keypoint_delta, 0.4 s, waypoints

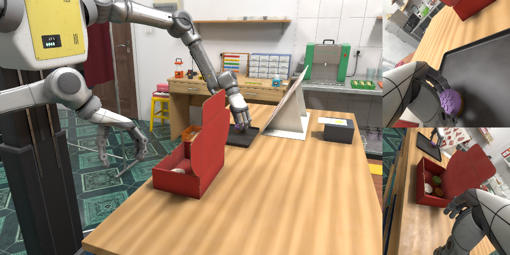R -188 348 699, 9 98 -15, 86 0 51, 71, tips 11 7 134, 25 95 136, 6 94 135, -11 95 131. L 220 483 1291, 18 98 5, -28 0 96, 50, tips 13 -18 134, 25 -84 135, 7 -85 135, -12 -79 131. Base. Camera 1366, -1 35 94, 100 1 0

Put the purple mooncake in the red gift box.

R500500500496500498504500502t500501500i500500500m500500500r500500500 L493442491505499485494499513t500486498i499509499m500505499r500500500 B500500500
